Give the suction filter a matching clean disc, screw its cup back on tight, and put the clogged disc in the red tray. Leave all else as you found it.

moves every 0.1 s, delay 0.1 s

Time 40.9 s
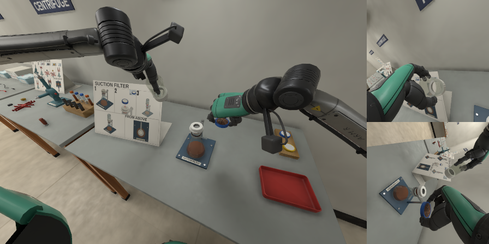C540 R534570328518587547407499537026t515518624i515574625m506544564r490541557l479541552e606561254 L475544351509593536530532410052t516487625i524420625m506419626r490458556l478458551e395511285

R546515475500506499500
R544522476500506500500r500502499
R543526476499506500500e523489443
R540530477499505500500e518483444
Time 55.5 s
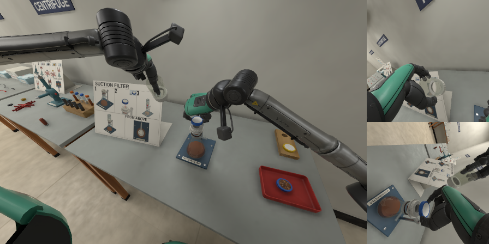C540 R512575341514587548404499529026t515519624i515574625m506545563r490543556l478542551e590563266 L475545352509593536530532410052t516487625i524420625m506419626r490458556l478458551e396511285

R500502500
R500504500
R500504500
R500504499
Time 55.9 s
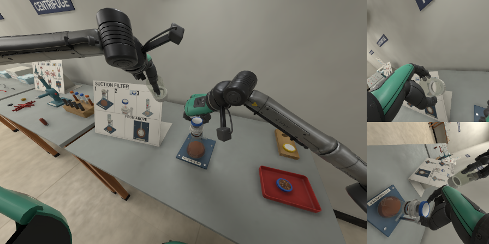C540 R512576341514587548404499529026t515519624i515574625m506545563r490543556l478542551e590564266 L475545352509593536530532410052t516487625i524420625m506419626r490458556l478458551e396511285

R500504499
R500504500
R500504500
R500505500
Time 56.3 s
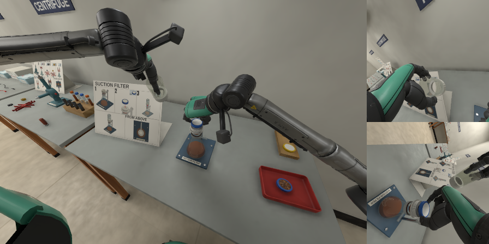C540 R512578341514587548404499529026t515519624i515574625m506545563r490543556l478542551e591565266 L475545352509593536530532410052t516487625i524420625m506419626r490458556l478458551e396511285

R500505500
R500504500
R500504499
R500504499
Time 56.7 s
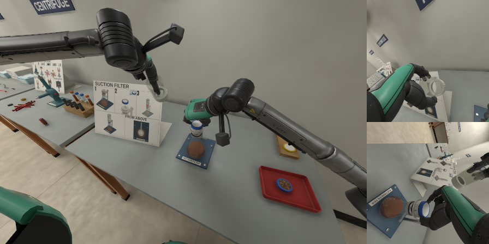C540 R512580341514587548404499529026t515519624i515574625m506545563r490543556l478542551e591566265 L475545352509593536530532410052t516487625i524420625m506419626r490458556l478458551e396511285

hold
hold
hold
R501502500500499500500t501506499i501494499
Rt501500500i500500501
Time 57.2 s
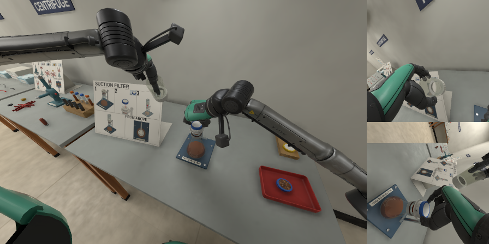C540 R512581341514587548404499529025t514519624i515575625m506545563r490543556l478542551e591566265 L475545352509593536530532410052t516487625i524420625m506419626r490458556l478458551e396511285

Rt500499500i500501500
R500501500500501500500t500498500i500501500
Rt500498500i500501499
R500499500t500497500i500502500 L501499500500499500500
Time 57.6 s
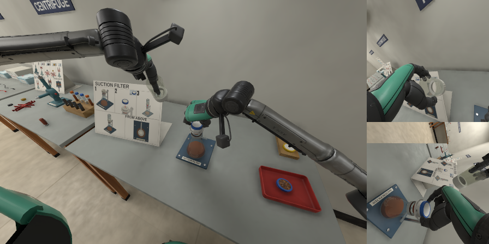C540 R512581341514587548404499529028t514518624i515577625m506545563r490543556l478542551e591567265 L475545352509593536530532410052t516487625i524420625m506419626r490458556l478458551e396511285

R500492500t500491500i500508500m500499504r500498503l501498502 L504500498498496499500
R502484501m500500506r500499503l500499503 L509501497496491497500
R513482507t501494500i500505500m500500506r500498507l501498505 L516503496493485495500
R527485515t501498500m500500506l500500504 L521504494491479494500
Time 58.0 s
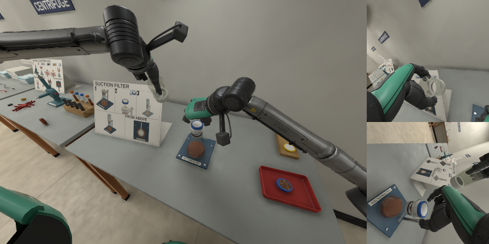C540 R512578341514587548404499529038t514511624i515583625m506544566r490542558l478541553e591565265 L477545351509594534537529412052t516487625i524420625m506419626r490458556l478458551e399509287

R538489521m500499505r500500504l500499502 L525505493489475493500
R543493523500499500500m500499504r500500502l500500502 L528505493488474493500e547484520
R544496525r500500502 L530506492488473492500e549485516
R544497525m500500501 L532507490488472492500e550483510
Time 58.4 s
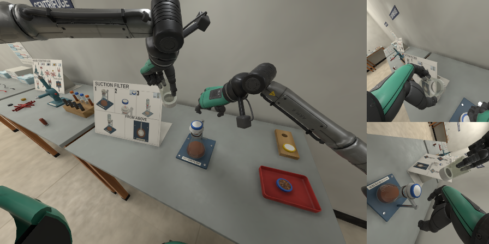C540 R527573349513587548404499529040t515509624i515584625m506544573r490541564l478540557e595562264 L487547348508597523568511427052t516487625i524420625m506419626r490458556l478458551e417501296

R544498524m500500501l500500502 L533509490488473492500e551482504
R543498524r500499501 L533510490488473492500e549486501
R538499521 L530511491488472492500e542495502
R531499517l501499501 L524511493488473492500e532501503
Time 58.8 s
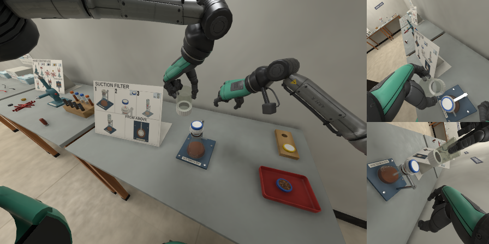C540 R546572360513587548404499528040t515509624i515584625m506544574r490541565l478540559e598559263 L501552344513599511592492461052t516487625i524420625m506419626r490458556l478458551e439494299

R522499512 L515510496489476492500e522501502
R513499508500500499500 L508509498491480494500e512505503
R506499504 L504509498494488496500e506506504
L502510498497495498500
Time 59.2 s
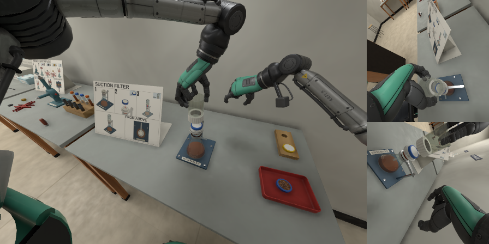C540 R557572366513587548404499528040t515509624i515584625m506544574r490540566l479539560e597557264 L509556341521598502598479499052t516487625i524420625m506419626r490458556l478458551e449496300

L502505499
hold
hold
hold
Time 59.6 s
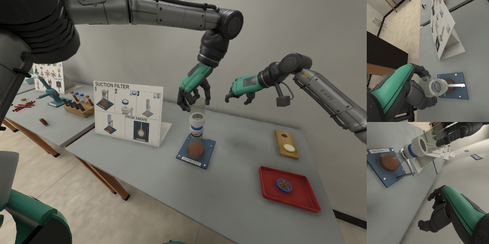C540 R557572366514587548404500528040t515509624i515584625m506544574r490540566l479539560e597557264 L510559341523597501597477505052t516487625i524420625m506419626r490458556l478458551e450497301

L499500500
L499502501500499501500
L499503501500499502500
L500504501
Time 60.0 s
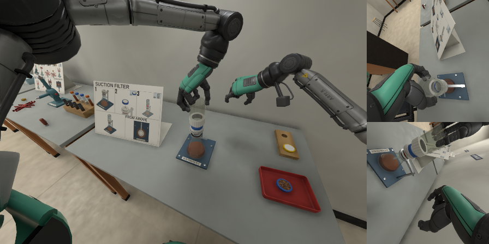C540 R557572366514587548404500528040t515509624i515584625m506544574r490540566l479539560e597557264 L509560341522598501597478505052t516487625i524420625m506419626r490458556l478458551e451497301

L500505500
L500505500
L500504500
L500504500
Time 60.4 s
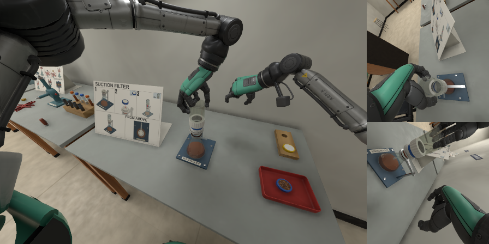C540 R557572366514587548404500528040t515509624i515584625m506544574r490540566l479539560e597557264 L509562341521598501598479505052t516487625i524420625m506419626r490458556l478458551e451498302

L500504499
L500504500
L499504500
L499504500
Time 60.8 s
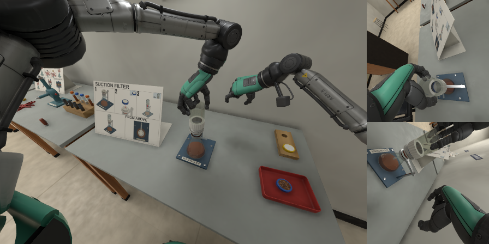C540 R557572366514587548404500528040t515509624i515584625m506544574r490540566l479539560e597557264 L510564341521598501598479505052t516487625i524420625m506419626r490458556l478458551e451499302

L500505500
L500505500
L500504499
L500504499
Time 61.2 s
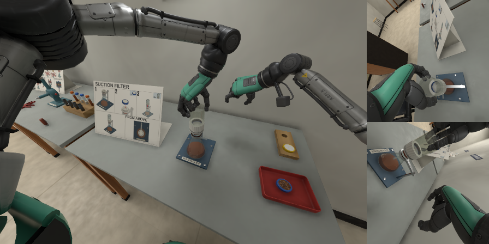C540 R557572366514587548404500528040t515509624i515584625m506544574r490540566l479539560e597557264 L509567341521598501598479505052t515487625i524420625m506419626r490458556l478458551e451500303

L499504500
L500500500
L500499500
hold
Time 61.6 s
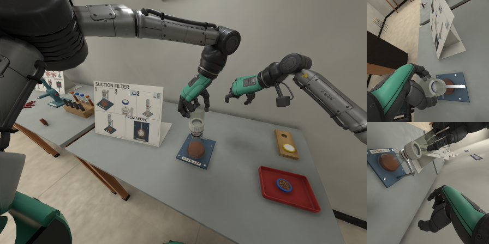C540 R557572366514587548404500528040t515509624i515584625m506544574r490540566l479539560e597557264 L510567341521598501598479505052t515487625i524420625m506420625r490458556l478458551e451500303

hold
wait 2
L500500501500508500500
L500500501501518500500
L500500501501531500500
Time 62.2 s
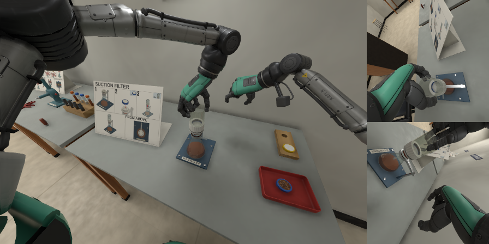C540 R557572366514587548404500528040t515509624i515584625m506544574r490540566l479539560e597557264 L509567341521598500598479501052t515487625i524420625m506420625r490458556l478458551e451500303

L500500502501542499500e484494497
L500500502501550499500
L501500502501555500500
L501500502501557500500e468505499
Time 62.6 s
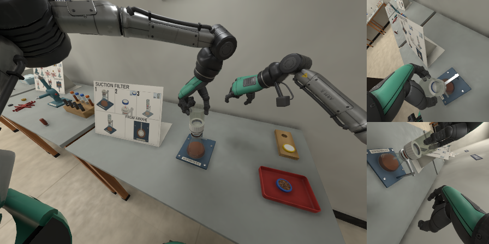C540 R557572366514587548404499528040t515509624i515584625m506544574r490540566l479539560e597557264 L510567342518598489582479446052t516487625i524420625m506420625r490458556l478458551e444498302

L501499501501557499500
L501499501502558499500e467510498
L502499500502558499500
L501499500501557500500e472517500
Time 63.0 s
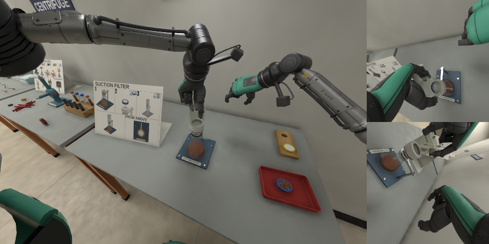C540 R557572366514587548404499528040t515509624i515584625m506544574r490540566l479539560e597557264 L510567341502598479512479403052t516487625i524420625m506420625r490458556l478458551e430501301

L501499500501557500500
L501498499501558499500t500471493e483521503
L500498499501558499500
L500498499501557499500
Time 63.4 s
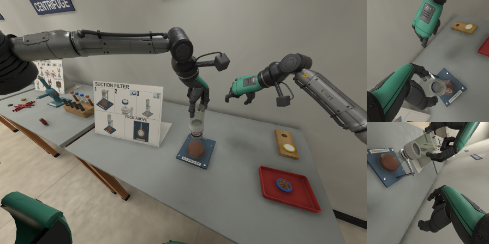C540 R557572366514587548404499528040t515509624i515584625m506544574r490540566l479539560e597557264 L510567341485598484434478428052t517487624i524420626m506420626r490458556l478458551e420510302

L499498499501557499500e505519509
L499498499501558499500t498472494i497517497
L499499499500558499500e520513511
L498499499500558499500
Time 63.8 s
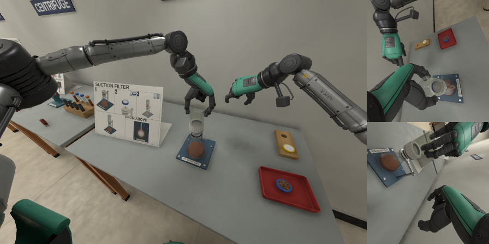C540 R557572366514587548404499528040t515509624i515584625m506544574r490540566l479539560e597557264 L510568341478597502403478503052t517485624i524419626m507419626r490458556l478458551e422519307

L498499500500558499500
L498499500500558500500e534506509
L498500500500557500500
L498500500500553500500
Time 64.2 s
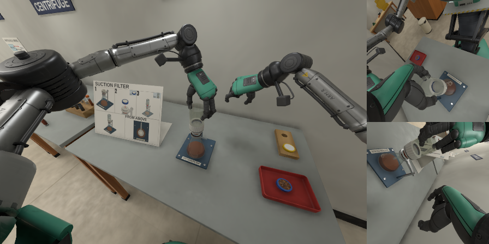C540 R557572366514587548404500528040t515509624i515584625m506544574r490540566l479539560e597557264 L510567341489598519448478583052t516485624i524418626m506418626r490458556l478458551e437523311

L498500501500547501500e527499502
L498500501500536501500
L499500501500525501500
L499500501500513501500
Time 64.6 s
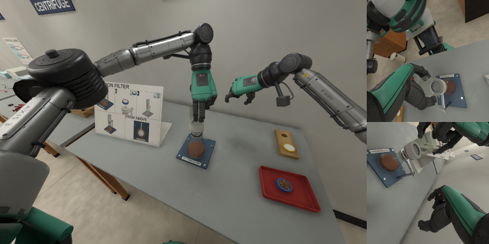C540 R557572366514587548404500528040t515509624i515584625m506544574r490540566l479539560e597557264 L510567341501598522502478598052t514485624i524418626m506418626r490458556l478458551e444523312

hold
hold
L500500500500500500500
hold
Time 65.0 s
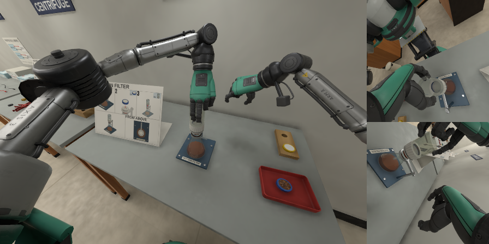C540 R557572366514587548404500528040t515509624i515584625m506544574r490540566l479539560e597557264 L510567341503598521514479597052t514485624i524419625m506418626r490458556l478458551e446523312

hold
Lt502474495m500518495
Lt502477496i498515498m500516496
L500500501t501490499i499506500m500507499
L500500501500499501500t499500500i500499500m500499500
Lt500501500i500499500m500499500
L500500501499499501500t500502500i500499500m500499500
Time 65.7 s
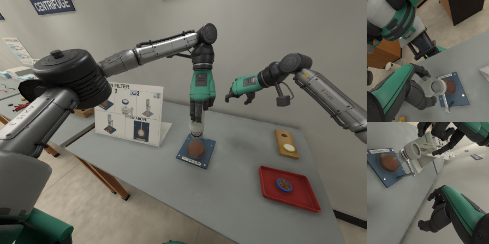C540 R557572366514587548404500528040t515509624i515584625m506544574r490540566l479539560e597557264 L510567341504598522514478597054t514486624i524418626m506417626r490458556l478458551e446523312

L500500500499493501500t500502500i500499500m500499500
L501500500500484500500t500505500i500496500m500496500
L501500500500472500500t501508500i499493500m501493500r500501504l500502504
L501499500500460500500t501506500i499493499m500495499l500501503e481498499
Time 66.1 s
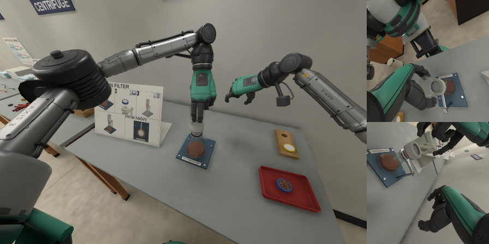C540 R557572366514587548404500528040t515509624i515584625m506544574r490540566l479539560e597557264 L510567341500598521503479598059t514489624i524414626m506414626r490458556l478458551e445523312

L501499500499451500500i500497499m500499499r500503504l501502506
L501498500499446500500i500502500m500502500r500501505
L500499500499443500500r500501505l501501504e467495493
L500499501500442500500m500502500r500499503
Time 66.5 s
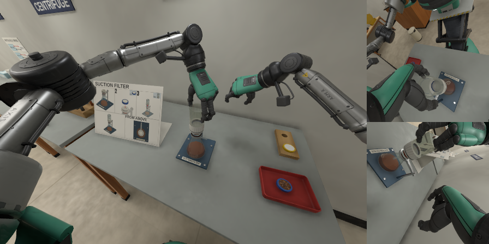C540 R557572366514587548404499528040t515509624i515584625m506544574r490540566l479539560e597557264 L510567341486597517440478577070t515495624i524409625m506410625r490460562l479461557e435523311

L500498501500442500500r500500502l500500502e472487490
L501499501499443500500i500501500
L501499501499443500500r500500501
L500499501499442501500e489479489
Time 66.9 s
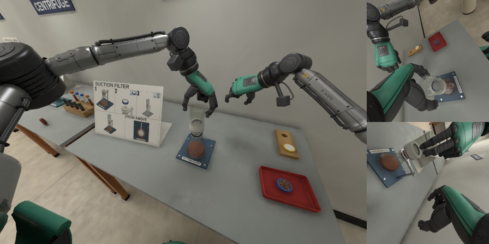C540 R557572366514587548404500528040t515509624i515584625m506544574r490540566l479539560e597557264 L510567341477597501403477504068t515495624i523412625m506412625r490460565l479461560e423518307

L499499500499442500500
L499500500499442500500
L499501500498442500500e511479495
L499500501498442501500
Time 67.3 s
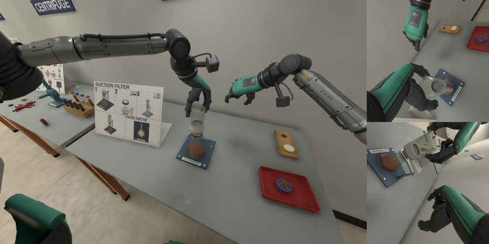C540 R557572366514587548404500528040t515509624i515584625m506544574r490540566l479539560e597557264 L510568342484597483434477429068t515495624i523412625m506412625r490460566l479461560e421511303

L498500500498442501500e524480498
L498500499498442500500
L498499499498442500500e529486500
L498500499498442501500
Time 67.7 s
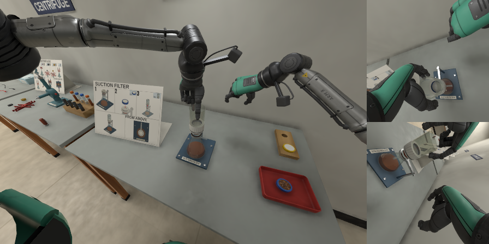C540 R557572366514587548404500528040t515509624i515584625m506544574r490540566l479539560e597557264 L509567341503597476512476404068t515495624i523412625m506412625r490460566l479461560e429502302

L499500498498442501500
L499501497498443500500e529496501
L499500498498446500500
L499499498498451500500
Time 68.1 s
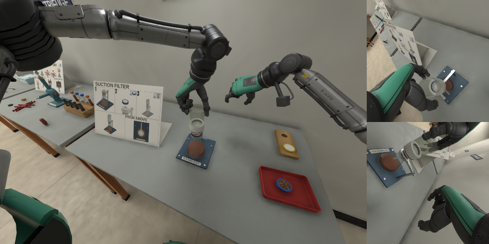C540 R557572366514587548404500528040t515509624i515584625m506544574r490540566l479539560e597557264 L509567341521597487581475446068t515495624i523412625m506412625r490460566l479461560e441499302

L500500497499462500500
L500500498499474500500t500497500i500502500m500502500
L500500499499486500500t500492500i500507500m500507500
Lt500487500i500512500m500512500
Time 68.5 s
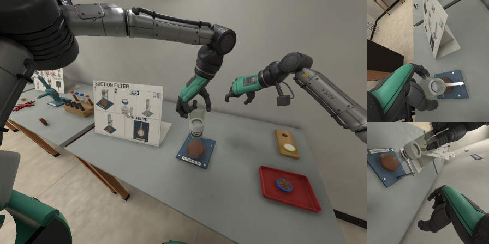C540 R557572366514587548404500528040t515509624i515584625m506544574r490540566l479539560e597557264 L509567341526597500597474500067t515494624i523412625m506413625r490460566l479461560e447500303

L500499500500506500500t500493500i500512500m500512500e498497498
L500499500501516500500t500497500i501500500m501500500
L500499501501528499500t501485499i500504500m500504499r500500498l500500498
L501500501501540499500t501474496i499509498m500509497r500500497l501500497e485497498
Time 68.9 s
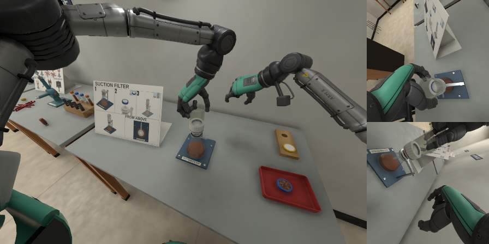C540 R557572366514587548404500528040t515509624i515584625m506544574r490540566l479539560e597557264 L509567341525597499597475494056t515491624i524419626m506420626r490460566l479461560e447499303

L501500502501549500500t501469495i498514498m499513497
L501499502501554500500t501472495r500500497l501499497e476501498
L501499502501557499500t501470494i499517498m500515496r500500497
L501499501501558499500l500500498e470507499
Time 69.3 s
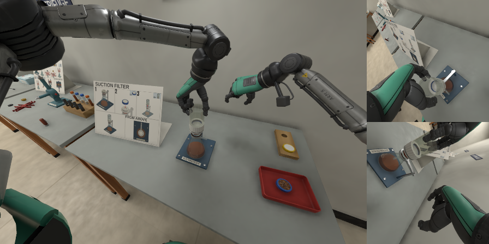C540 R557572366514587548404499528040t515509624i515584625m506544574r490540566l479539560e597557264 L510567341518597482570475434053t515487624i523419625m506419625r490460563l479461557e439499302

L502499501501558499500r500500497l500500498
L502499500501558499500e474513500
L502498499501558499500r500499497l500499498
L502498499501557500500e481517502
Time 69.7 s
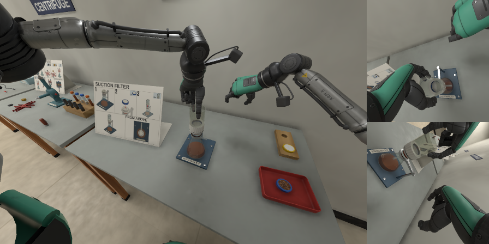C540 R557572366514587548404500528040t515509624i515584625m506544574r490540566l479539560e597557264 L510568341498597474494474404053t515487624i524419625m506419625r491460559l479460554e428504302

L502498499501557499500
L501498498501558499500t501471494r499499499l500499498
L501498498501558499500e500518507
L500498498500558500500
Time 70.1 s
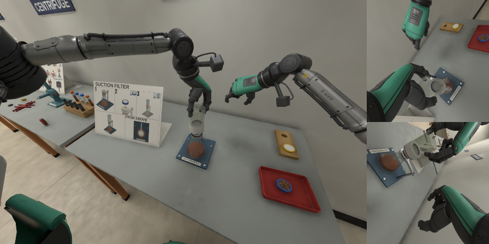C540 R557572366514587548404500528040t515509624i515584625m506544574r490540566l479539560e597557264 L510568341479597485423474442053t515486624i524418626m506419625r490459557l479459552e422513304

L500498497500558500500t501472494m500516496r500499499
L499498497500558499500e517514510
L499498497500558499500
L498498497500558500500
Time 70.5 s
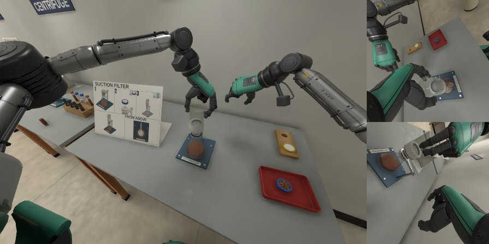C540 R557572366514587548404500528040t515509624i515584625m506544574r490540566l479539560e597557264 L510568341474596506406473521053t515486624i524418626m507419625r490458556l478459551e426519308

L498499497500558500500e527506507
L498499498500558500500
L497499498501554500500
L497499499501549500500e521498502
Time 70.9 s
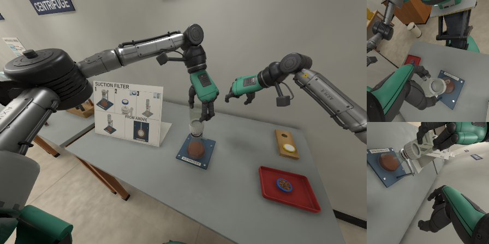C540 R557572366514587548404500528040t515509624i515584625m506544574r490540566l479539560e597557264 L511568341491596525464474589053t515486624i524418626m507419625r490458556l478459551e439523312

L498499499500538501500
L499499499500527501500
L499499499500515501500
hold
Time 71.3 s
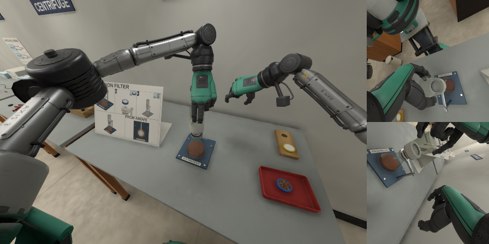C540 R557572366514587548404500528040t515509624i515584625m506544574r490540566l479539560e597557264 L510568341503597525510474596053t514486624i524418626m507419625r490458556l478459551e444523312

Lt503472494i498518497
L499499500501500500500
hold
Lt503476496i498515498m499514497
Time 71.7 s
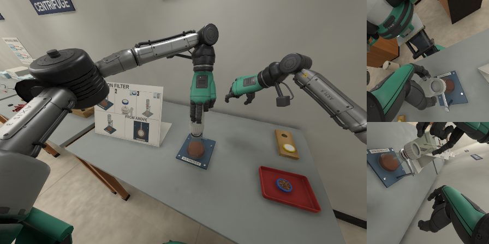C540 R557572366514587548404500528040t515509624i515584625m506544574r490540566l479539560e597557264 L510568341504597525514474596053t514486624i524419626m507419625r490458556l478459551e444523312

Lt501490499i499506500m500506499
Lt500501500i500499500m501500500
Lt500501500m501499500
L500499500500499500500t500501500i500499500m500498500
L500499500500493500500t500502500i500498500m500498500
L500499499500485500500t500504500i500496500m500496500
L501499499500472500500t501507500i500493500m500494500r500502503l501502503
